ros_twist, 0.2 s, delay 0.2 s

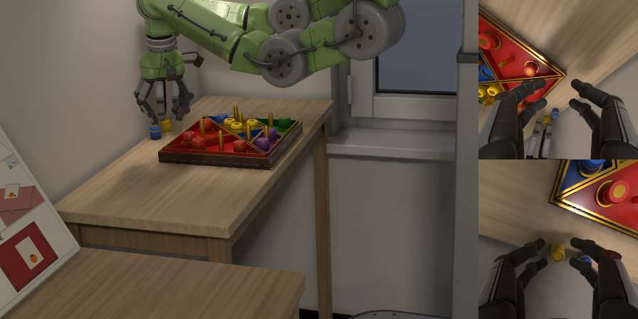R 642 -121 789, 1 1 -100, -39 92 1, 38, tips 18 -27 147, 18 27 147, -18 26 146, -18 -27 146. L 551 87 853, 11 -14 -98, 79 61 0, 38, tips 18 27 146, 18 -27 146, -18 -26 146, -18 27 147. Base. Camera -202 1566 1340, 35 -87 -34, -94 -35 -6

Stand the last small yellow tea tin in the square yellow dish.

right_twist: {linear: {x: -0.002, y: -0.001, z: 0.001}, angular: {x: 0.00, y: 0.00, z: 0.00}}
right_gripper: {position: 0.038}
right_thumb: {thumb_x: 0.000, thumb_y: 0.000, thumb_z: 0.000}
right_index: {index_x: 0.000, index_y: 0.000, index_z: 0.000}
right_middle: {middle_x: 0.000, middle_y: 0.000, middle_z: 0.000}
right_ring: {ring_x: 0.000, ring_y: 0.000, ring_z: 0.000}
left_twist: {linear: {x: 0.002, y: 0.000, z: 0.000}, angular: {x: -0.02, y: 0.02, z: 0.00}}
left_gripper: {position: 0.038}
left_thumb: {thumb_x: 0.000, thumb_y: 0.000, thumb_z: 0.000}
left_index: {index_x: 0.000, index_y: 0.000, index_z: 0.000}
left_middle: {middle_x: 0.000, middle_y: 0.000, middle_z: 0.000}
left_ring: {ring_x: 0.000, ring_y: 0.000, ring_z: 0.000}
cmd_vel: {linear: {x: 0.000, y: 0.000}, angular: {z: 0.00}}
